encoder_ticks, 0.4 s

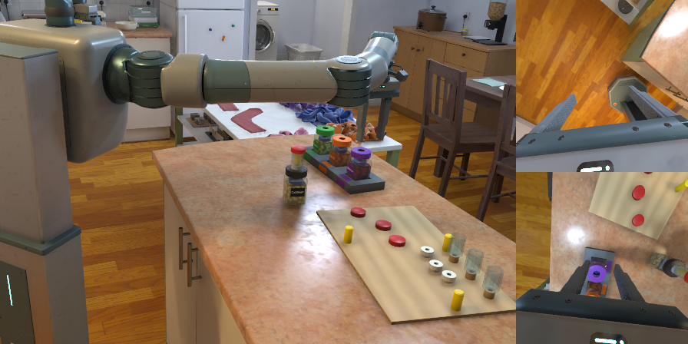R joints 98 72 -92 78 -89 96 137, 573 -637 175, 0 0 -100, -75 66 0, 59. L joints -27 130 40 123 123 -76 51, 458 312 305, 0 0 -100, 0 -100 0, 128. Torso joints 764. Base. Camera -928 -935 668, 85 36 -39, 41 -91 5
3163,2867,999,2930,1038,3135,3604,59,1742,3528,2499,3443,3448,1180,2632,128,764,0,0,2048

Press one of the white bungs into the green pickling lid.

3175,3005,1021,2981,1021,3175,3432,44,1741,3529,2499,3441,3448,1181,2631,128,764,0,0,2048
